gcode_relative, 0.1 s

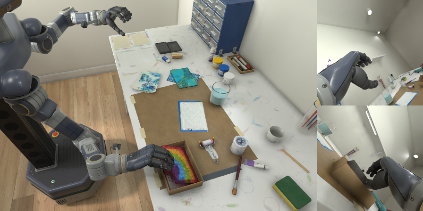R 522 -555 68, 80 -39 -47, 56 16 82, 14, tips 15 31 125, 21 61 126, 4 59 126, -13 58 122, -29 59 109. L 493 14 289, 47 -81 -34, -17 29 -94, 61, tips 15 -9 125, 21 -84 125, 4 -85 125, -13 -85 121, -28 -87 109. Camera 392 -879 728, 19 66 -73, 96 -28 0

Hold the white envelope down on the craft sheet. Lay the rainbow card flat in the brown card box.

T1 G91 G1 X-11.4 Y0.5 Z5.7 A0.0 B0.0 C0.0 S53.6
T1 M100 (thumb) 0.0 -7.4 0.0
T1 M100 (index) 0.0 8.3 0.4
T1 M100 (middle) 0.0 5.0 0.0
T1 M100 (ring) 0.4 6.2 -0.3
T1 M100 (little) -0.2 7.8 0.2
T2 G91 G1 X0.0 Y0.0 Z0.0 A0.0 B0.0 C0.0 S60.4
